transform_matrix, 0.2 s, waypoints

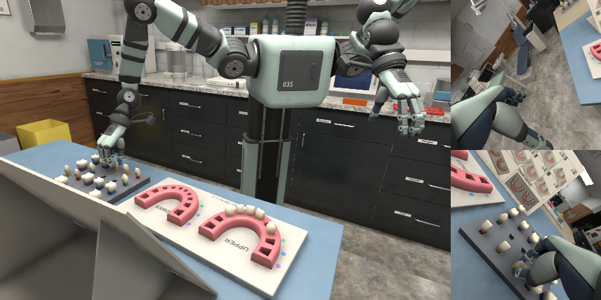R 170 -589 41, 0 1 -100, 77 -64 -1, 5, tips 12 26 104, 13 50 106, 5 36 62, -9 34 55. L 472 45 230, 0 0 -100, -100 0 0, 81, tips 13 10 103, 18 -89 104, 3 -89 105, -11 -90 102. Base. Camera 933 -408 395, -90 19 -39, 20 98 2
right matrix: 0.644 0.765 0.000 0.170 0.765 -0.644 0.009 -0.589 0.007 -0.006 -1.000 0.041; gripper: 0.005; thumb: 0.012 0.026 0.104; index: 0.013 0.050 0.106; middle: 0.005 0.036 0.062; ring: -0.009 0.034 0.055
left matrix: 0.000 -1.000 -0.002 0.472 -1.000 0.000 0.002 0.045 -0.002 0.002 -1.000 0.230; gripper: 0.081; thumb: 0.013 0.010 0.103; index: 0.018 -0.089 0.104; middle: 0.003 -0.089 0.105; ring: -0.011 -0.090 0.102
base: 0.000 0.000 0.000

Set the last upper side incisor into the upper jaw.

right matrix: 0.644 0.765 -0.001 0.170 0.765 -0.644 0.009 -0.589 0.006 -0.006 -1.000 0.041; gripper: 0.000; thumb: 0.014 0.036 0.101; index: 0.015 0.040 0.102; middle: 0.005 0.036 0.060; ring: -0.009 0.034 0.053
left matrix: 0.000 -1.000 -0.003 0.471 -1.000 0.000 0.001 0.045 -0.001 0.003 -1.000 0.230
